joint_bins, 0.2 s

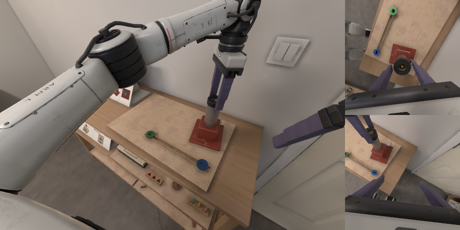R joints 101 52 -64 128 -84 104 66, 399 -189 241, 38 7 -92, 17 -98 0, 128. L joints 103 -2 -81 43 -87 105 157, 568 20 199, 0 0 -100, 93 36 0, 72. Torso joints 344. Base. Head 21 41. Camera 149 30 461, 71 27 -65, 35 -94 0

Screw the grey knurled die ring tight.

128 128 128 128 128 128 128 255 128 128 128 129 128 128 130 64 128 128 128 128 128 128
